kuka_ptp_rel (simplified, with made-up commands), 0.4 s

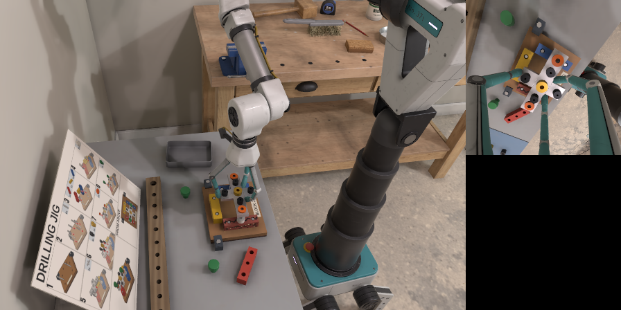R joints 91 21 -125 119 72 -60 -74, 427 -7 91, 0 0 -100, -100 8 0, 60, tips 0 -56 198, 21 16 197, -22 16 197. Torso joints 496. Camera 660 639 944, -21 -67 -72, -97 25 5

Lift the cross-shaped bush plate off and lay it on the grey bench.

PTP_REL {A1 0.52, A2 0.25, A3 0.32, A4 0.54, A5 0.50, A6 -0.32, A7 -0.05}
GRIP(45.2)
